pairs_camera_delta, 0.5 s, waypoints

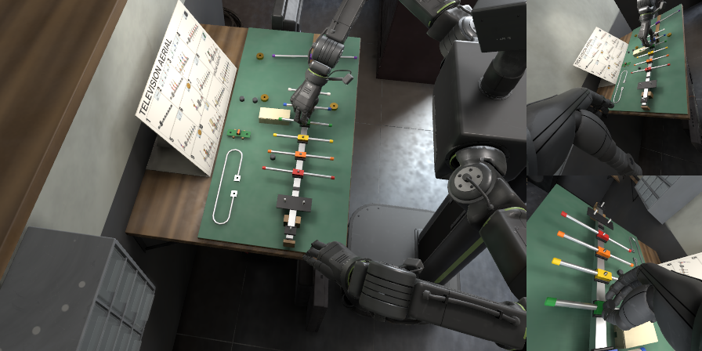R 124 -167 1302, 2 50 87, -63 68 -37, 10, tips 13 29 104, 20 52 104, 5 51 104, -9 36 47, -18 35 43. L 137 177 841, 3 50 87, 58 70 -42, 81, tips 13 10 103, 18 -89 104, 3 -90 105, -11 -90 102, -24 -88 86. Base. Camera 1122, -2 -50 -87

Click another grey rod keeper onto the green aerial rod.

R: position x=+0 y=+0 z=+0 grip=+7 thumb thumb_x=+0 thumb_y=-2 thumb_z=+0 index index_x=+0 index_y=+3 index_z=+0 middle middle_x=+0 middle_y=+4 middle_z=+0 ring ring_x=+0 ring_y=-1 ring_z=+0 little little_x=+0 little_y=+0 little_z=+0 | L: position x=+0 y=+0 z=+0 | base forward=+0 left=+0 turn_left=+0.0
